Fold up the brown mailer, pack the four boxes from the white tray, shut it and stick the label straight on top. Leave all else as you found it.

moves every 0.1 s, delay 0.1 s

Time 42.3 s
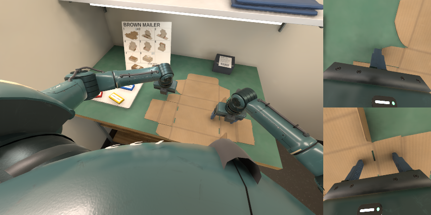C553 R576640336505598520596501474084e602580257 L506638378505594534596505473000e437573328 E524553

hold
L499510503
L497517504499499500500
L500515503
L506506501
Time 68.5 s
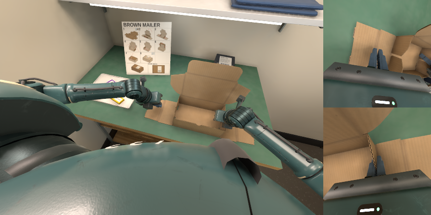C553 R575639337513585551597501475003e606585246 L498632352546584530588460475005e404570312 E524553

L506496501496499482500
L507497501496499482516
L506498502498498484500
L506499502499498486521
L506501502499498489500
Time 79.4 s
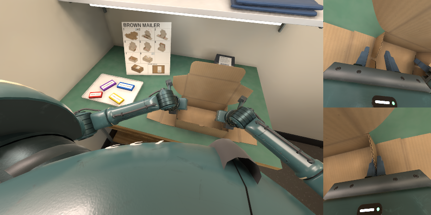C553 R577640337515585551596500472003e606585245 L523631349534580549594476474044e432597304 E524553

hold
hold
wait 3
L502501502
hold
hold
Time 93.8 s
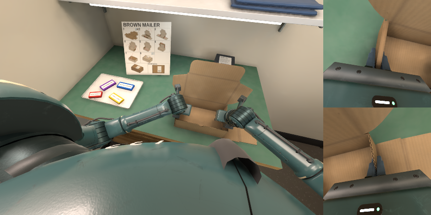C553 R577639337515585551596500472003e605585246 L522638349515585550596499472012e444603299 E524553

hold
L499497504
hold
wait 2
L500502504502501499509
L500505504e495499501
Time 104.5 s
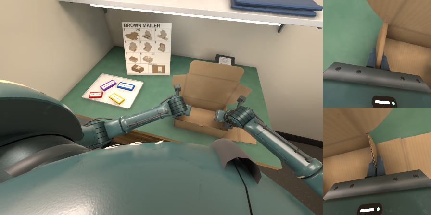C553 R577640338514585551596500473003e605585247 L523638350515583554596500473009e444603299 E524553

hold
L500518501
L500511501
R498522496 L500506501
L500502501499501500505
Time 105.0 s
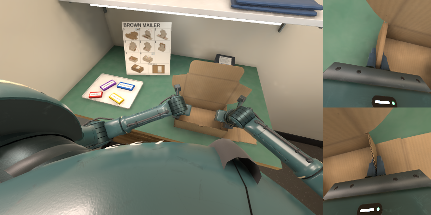C553 R577640338514585551596500473003e605585246 L522638349515584553596500473009e444603299 E524553

L500499501
R498521496 L500497501
L500497502
hold
L501501502500500500497
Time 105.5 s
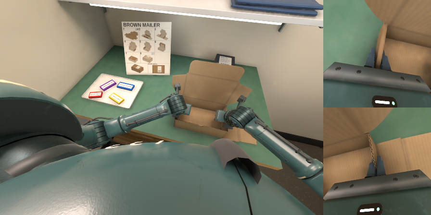C553 R577640337514585551596500473003e605585245 L522637349515584552596500473014e443603299 E524553

hold
hold
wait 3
L500504502
L499506502
L499509501
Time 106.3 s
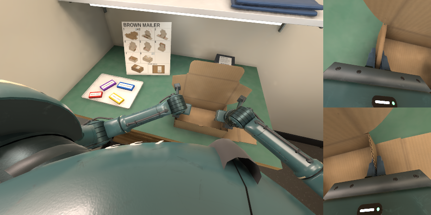C553 R577640337514585551596500473003e605585245 L522637349516584552596499472011e443603299 E524553

L499512501
L499514501499500501500
L498516501
L498519502
L498521502
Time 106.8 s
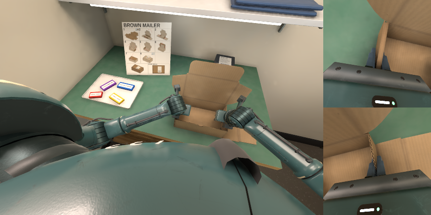C553 R577640338514585551596500473003e605585246 L522639349516584551596499472011e443603299 E524553

L497522503
L497522503
hold
hold
L498514503503499501503
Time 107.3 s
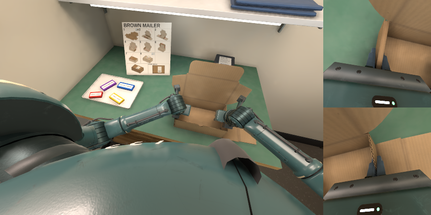C553 R577640338514585551596500473003e605585246 L522639349516585550596498472011e444603299 E524553

L499506503
L500499503
L501495503
L501495503e497498503
L501498502
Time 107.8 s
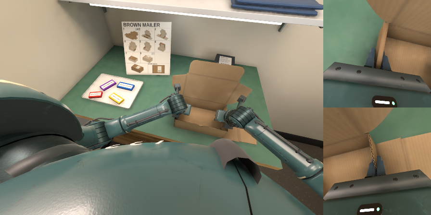C553 R577639337514585551596500473003e605585245 L522637349515585551596500473014e444603298 E524553

L500506502
L500513502
L499515502
L499518502
L498518502500500502500
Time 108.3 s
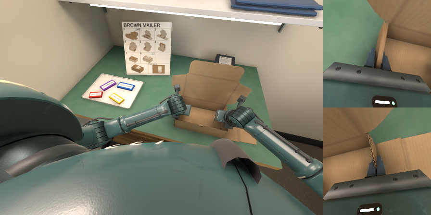C553 R577640338514585551596500473003e605585246 L522639350516584552596499473014e443603299 E524553

hold
L497516503501500503500
L497516503502500503500
L497516503502500503500
L497516503502500504500
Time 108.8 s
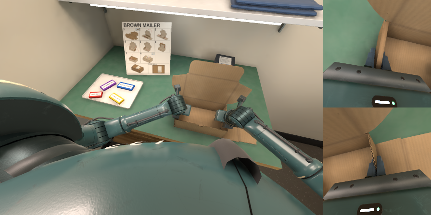C553 R577640338514585551596500473003e605585246 L522639349515585551596500472015e444603299 E524553

L496516504503499504500
hold
L496516504503499504500
hold
L495516504503498504500
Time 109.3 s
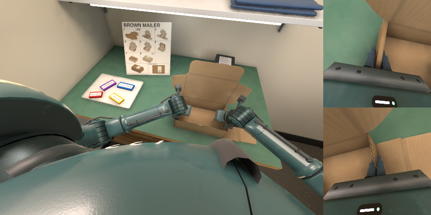C553 R577640338514585551596500473003e605585246 L522639349513585551596502471015e444602300 E524553

L495516504503498505500
hold
L495516504503498505500
L494516504
L494516504503497506500
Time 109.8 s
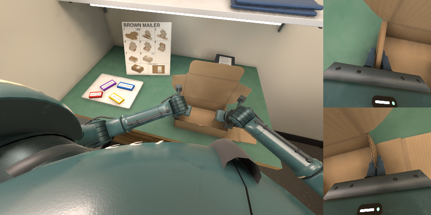C553 R577640338514585551596500473003e605585246 L522639350512585552595504470016e444602300 E524553

L494516504504497506500
L494516504
L494516504503497505500
hold
hold
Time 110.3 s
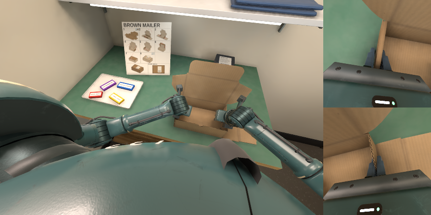C553 R577640338514585551596500473003e605585246 L522639350510585552595506470016e445602300 E524553

L494515504
L495514504503498504500
L495513504
L495512504503498504500
L495511504
L495510504503498504500
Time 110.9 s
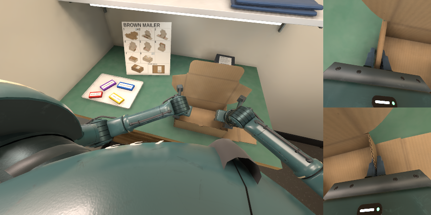C553 R577640338514585551596500473003e605585246 L521639349509585552595508471016e445602300 E524553

hold
L494509504
L494508504503497504500
L494507504
L494507504504498504500
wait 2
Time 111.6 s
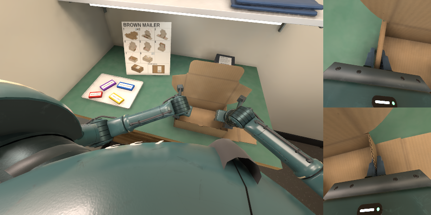C553 R576640338514585551596500473003e605585246 L521639349508585553595509470016e445602300 E524553

R498521496498499500518
hold
hold
R495521497498499501500
hold
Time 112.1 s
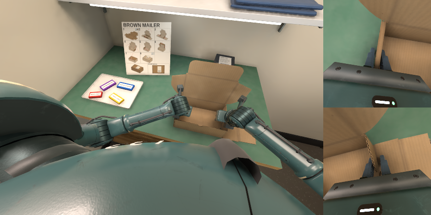C553 R578640337515585551596499473019e605585246 L521638349507585553595510471016e445602300 E524553

hold
L498505504502498499496
L500502503501498496500
L501500503500498494496
L502498502500499493500
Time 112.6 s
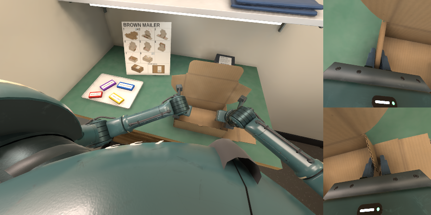C553 R578640337515585551596499473019e606585245 L521638349510585552596505472012e445602299 E524553

L502498502501500495500
hold
L501502502
L501502502
L501502502500500500504
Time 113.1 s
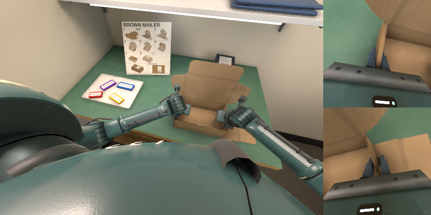C553 R578640337515585551596499473019e606585245 L522638349515584552596500473010e443603298 E524553

hold
hold
L500502502500500500497
hold
L501505501500500500497
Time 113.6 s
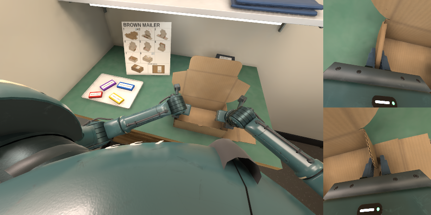C553 R578640337515585551596499473019e606585245 L522637349515584552596500473012e443603298 E524553

L500509502500500501494
L501514501
L500518502499501502500
L500522502
L499526502500501502500
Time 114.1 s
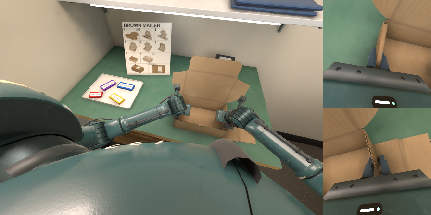C553 R578640338515585551596499473019e606585246 L522638350514584553596500473009e444603299 E524553

L499528502
L499529501
R494522497 L499529501
hold
hold
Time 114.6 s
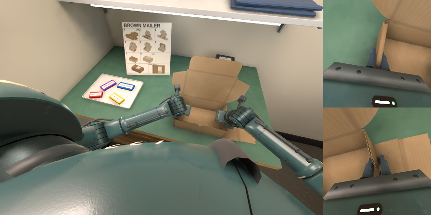C553 R578640338515585551596499473019e606585247 L522638350514583554596501474009e444603299 E524553

hold
hold
hold
hold
hold
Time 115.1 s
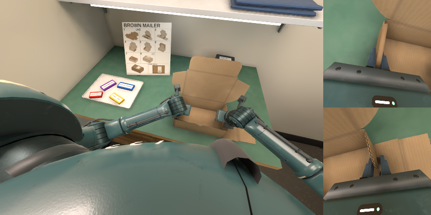C553 R578640338515585551596499473019e606585247 L522638350514583554596501474009e444603299 E524553

R496511498
R498501499497499501506
R500493501498499501500
R503484503500500501509 L499527501
R504475504 L499519501
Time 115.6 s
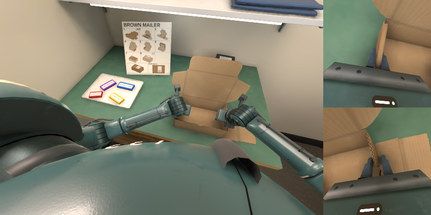C553 R577637337514586550596500473029e606585246 L522638350514583554596501474009e444603298 E524553

R505467502499500500495 L499511501
R510462497497499500500 L499510501
R517463489494499501487 L500509501
R529476480490499503500e521478489 L500509500498501502500
R538492475488499504492e522479482
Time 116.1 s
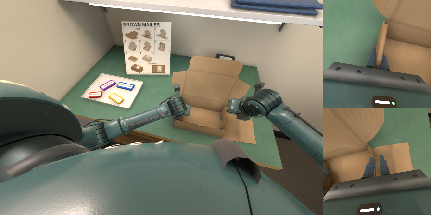C553 R585618332512590543597499475012e614575244 L522638349514583554596501473009e443603297 E524553

R544506477489499502500
R546515483492499500500 L499509500
R545523489
R544528492498500498494
R539531495
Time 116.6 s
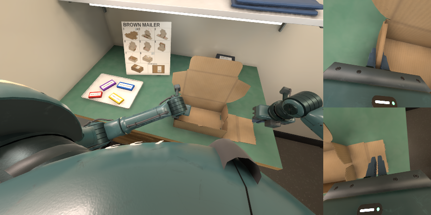C553 R606624324510594533597498476002e620571235 L522638349514583554596501473009e443603297 E524553

R531532496499500498500
R518528498
R506523500
R500514501
hold
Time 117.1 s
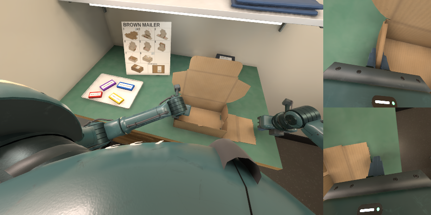C553 R617638322513594531597495476000e620574232 L522638349514583554596501473009e443603297 E524553

hold
hold
hold
R499501500
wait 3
R500503500
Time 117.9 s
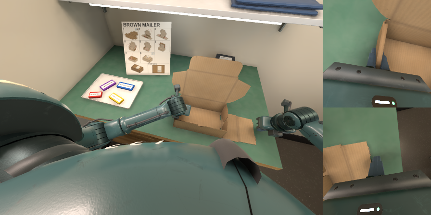C553 R616638322513594532597495476000e619574232 L522638349514583554596501473009e443603297 E524553

R500505499
R500506499500501500500
R500507499
R500507500
R500507501
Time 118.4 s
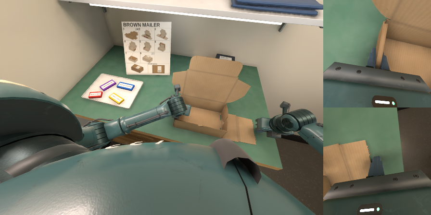C553 R616641321513594532597495475000e619575231 L522638349514583554596501473009e443603297 E524553

R500501501 L500501501500500500500
hold
hold
L500501500
hold
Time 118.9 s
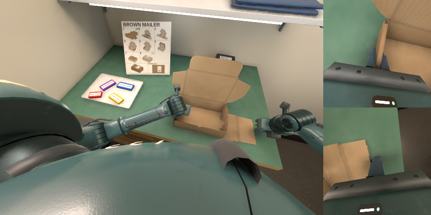C553 R616640321513594531597495475000e619575231 L522638349515583554596500473009e443603297 E524553

hold
R491502504
R483503506
R485503504
R492500502
R492493502
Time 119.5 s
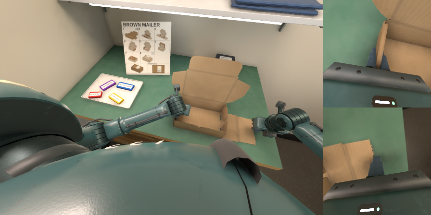C553 R613641322514594531597494475000e618576233 L521638349515583554596501473009e443603297 E524553

R491483502
R486476503
R482477504501499503500
R482489503502499509500
R483501501504499516500
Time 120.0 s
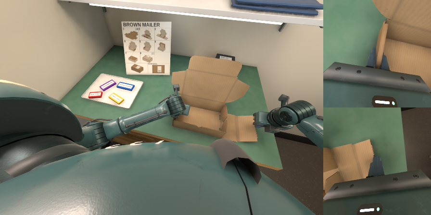C553 R609631323513594532597495475000e619574233 L521638350515583554596501473009e442603297 E524553

R484509500505499519500
R482511499506499520500
R492506500506500518500
R491506499505500517500
R485511502504501511500
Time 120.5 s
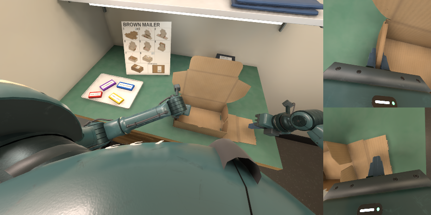C553 R603634323481589541592531477000e619576226 L521638349515583554596500473009e443603297 E524553

R482517504503501504500
R486513504502500500500
hold
hold
hold
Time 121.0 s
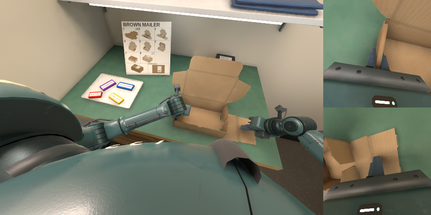C553 R598639324479587544591534477000e617580227 L522638349515583554596500473009e443603297 E524553

hold
hold
R500499500
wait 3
R516494497498500496500 L500503500
R530488494497500491500e510485499 L500505500
R533491494495500486500 L500506500
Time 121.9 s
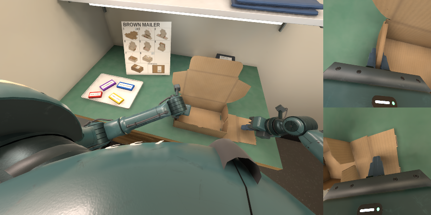C553 R600638323480588543592532477000e618579226 L522638349515583554596500473009e443603297 E524553

R527500496494500483500
R525504498493500482500
R523505498493500483500
R517507499496500488500
R509512500498500493500
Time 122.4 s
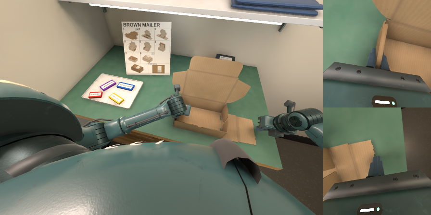C553 R615636321507594534597502475000e620574230 L522638349515583554596500473009e443603297 E524553

R504513500
R500511501499500499500
R497507501
R493505502
R490505503
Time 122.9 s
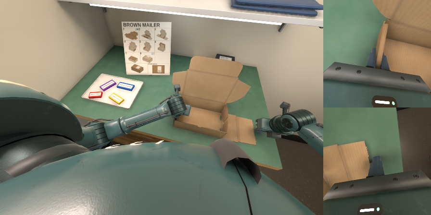C553 R617641321514594532597494475000e619576232 L522638350515583554596500473009e443603297 E524553

R487505504
R486505504
R487505504
R489505503
hold
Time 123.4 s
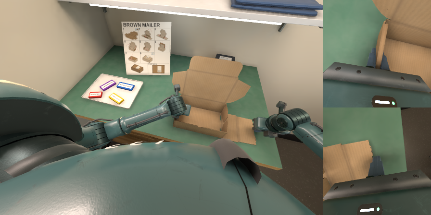C553 R614641322515594531596493475000e618576233 L522638350515583554596500473009e443603297 E524553

hold
R491504502
R489503503
R489502503
R489501503
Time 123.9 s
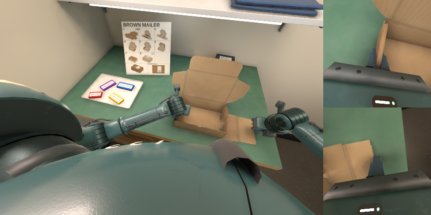C553 R613641322515594531596493474000e617577233 L521638349515583554596500473009e443603297 E524553

R490500503
R490498503 L501506500
R491495503
R492492502
R491488503
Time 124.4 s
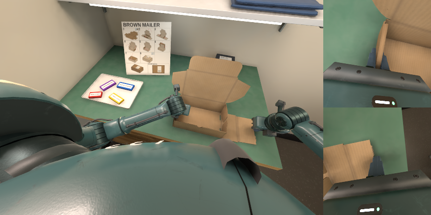C553 R613639322515594531596493474000e618576233 L521638350515583554596501473009e442603297 E524553

R490485503
R487483504
R484485504501499503500
R483493503503499509500
R484503501504499516500
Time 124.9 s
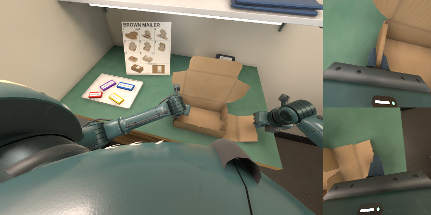C553 R610631323513594532597495474000e619574234 L521638350515583554596501473009e443603297 E524553

R484509500505499519500
R482511499505499520500
R480512499505498521500e500505488
R477515500504498520500e498506491
R470521502503498514500
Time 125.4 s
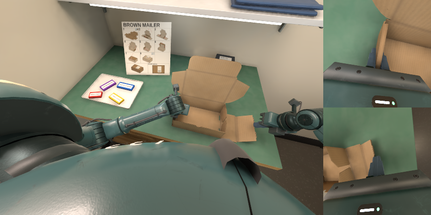C553 R607632323486590542593526475000e620575227 L521638350515583553596500472009e442603298 E524553

R476520506503500505500
R477520504
hold
hold
hold
